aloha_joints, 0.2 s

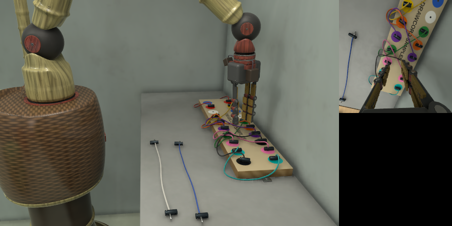R joints 31 25 30 76 0 46 52, 595 -341 114, 4 -2 -100, 99 11 4, 36. Torso joints 206. Base. Camera 56 -1056 475, 35 86 -37, 93 -37 0
[0.547, 0.443, 0.520, 1.324, 0.007, 0.804, 0.908, 0.28, 0.206, 0.000, 0.000, 0.000]

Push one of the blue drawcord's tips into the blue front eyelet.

[0.555, 0.359, 0.549, 1.415, 0.002, 0.792, 0.415, 0.30, 0.206, 0.000, 0.000, 0.000]
